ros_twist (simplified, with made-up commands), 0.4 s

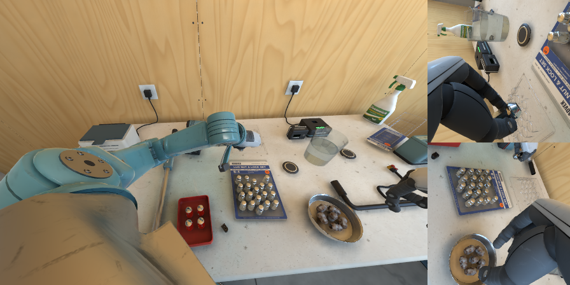R 495 -130 258, 5 -22 -97, 19 96 -20, 18, tips 15 24 124, 16 70 125, 7 44 74. L 508 253 164, 33 49 -81, -82 57 0, 6, tips 16 -31 124, 16 -60 126, 7 -45 63. Base. Head 45 43. Camera 167 59 532, 52 52 -68, 71 -71 0

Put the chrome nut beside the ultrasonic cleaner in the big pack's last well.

right_twist: {linear: {x: 0.028, y: 0.239, z: 0.008}, angular: {x: -0.07, y: 0.08, z: 0.17}}
right_gripper: {position: 0.017}
right_thumb: {thumb_x: 0.000, thumb_y: 0.000, thumb_z: 0.000}
right_index: {index_x: 0.000, index_y: 0.000, index_z: 0.000}
right_middle: {middle_x: 0.000, middle_y: 0.000, middle_z: 0.000}
left_twist: {linear: {x: 0.034, y: -0.236, z: -0.031}, angular: {x: 0.34, y: -0.33, z: -0.49}}
left_gripper: {position: 0.000}
left_thumb: {thumb_x: -0.004, thumb_y: 0.001, thumb_z: 0.000}
left_index: {index_x: 0.000, index_y: 0.000, index_z: 0.000}
left_middle: {middle_x: 0.000, middle_y: 0.000, middle_z: 0.000}
cmd_vel: {linear: {x: 0.000, y: 0.000}, angular: {z: 0.000}}
head: {pan: 0.00, tilt: 0.00}
